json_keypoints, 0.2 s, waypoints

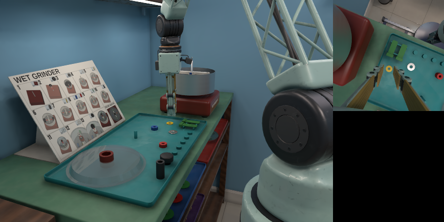R 491 -461 70, -3 -2 -100, -26 97 -1, 38. Base. Camera 118 536 408, 35 -88 -31, -93 -37 0
{"arm": {"points": [494.2, -458.8, 190.0, 498.6, -489.3, 70.5, 483.7, -433.2, 69.7]}, "base": [0.0, 0.0, 0.000]}

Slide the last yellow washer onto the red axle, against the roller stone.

{"arm": {"points": [495.0, -458.5, 191.0, 503.6, -487.4, 71.2, 476.8, -435.8, 71.0]}, "base": [-0.1, 0.0, 0.000]}
